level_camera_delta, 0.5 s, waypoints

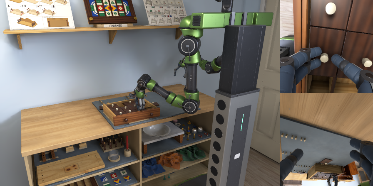R 379 545 2110, -28 87 -41, 83 0 -56, 83, tips 0 -51 146, 12 49 147, -12 50 146. L -10 638 1526, -1 100 -1, -48 0 88, 17, tips 0 18 145, 12 -17 147, -12 -16 146. Base. Camera 723, 0 32 95, 100 1 0

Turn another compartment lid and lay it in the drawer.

R500500501500501500501t500500500i500500500m500501501 L498484501500500500494t500496499i500503499m500502499 B500500500
